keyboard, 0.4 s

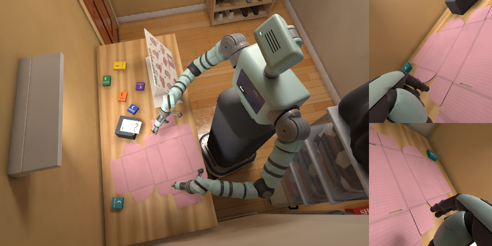R -162 1207 466, 0 100 0, -72 1 -69, 81, tips 13 -10 103, 18 89 104, 3 90 105. L -43 1206 131, 0 100 0, 100 0 -4, 60, tips 13 11 103, 13 -88 104, 6 -37 62. Base. Camera 1300, -2 93 38, 100 2 0

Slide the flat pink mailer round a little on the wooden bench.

R> f68 L> a6 f69 w3 e3
